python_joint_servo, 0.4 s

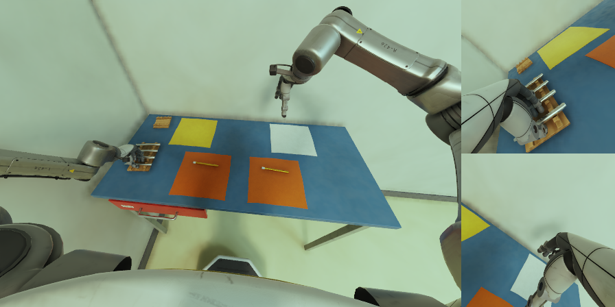R joints 78 52 -53 97 -120 86 -123, 670 -125 465, 0 0 -100, 100 0 0, 104, tips 9 -10 133, 25 112 135, 6 113 135, -11 113 131. L joints 59 88 -114 101 -6 -18 117, 542 519 167, -1 0 -100, -100 -7 1, 24, tips 15 -30 134, 25 -70 135, 7 -70 135, -11 -71 131. Torso joints 850. Base. Head 6 50. Camera 133 10 795, 64 7 -77, 11 -99 0
right.servo_j([1.357, 0.910, -0.933, 1.693, -2.088, 1.496, -2.141])
right.gripper.move(0.104)
right.move_thumb(0.009, -0.010, 0.133)
right.move_index(0.025, 0.112, 0.135)
right.move_middle(0.006, 0.113, 0.135)
right.move_ring(-0.011, 0.113, 0.131)
left.servo_j([1.035, 1.544, -1.981, 1.766, -0.112, -0.306, 2.039])
left.gripper.move(0.024)
left.move_thumb(0.015, -0.030, 0.134)
left.move_index(0.025, -0.070, 0.135)
left.move_middle(0.007, -0.070, 0.135)
left.move_ring(-0.011, -0.071, 0.131)
torso.move(0.850)
base.move(0.000, 0.000, 0.000)
head.move(0.106, 0.874)

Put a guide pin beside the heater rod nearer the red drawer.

left.servo_j([1.007, 1.532, -1.959, 1.750, -0.130, -0.306, 2.052])
head.move(0.107, 0.874)
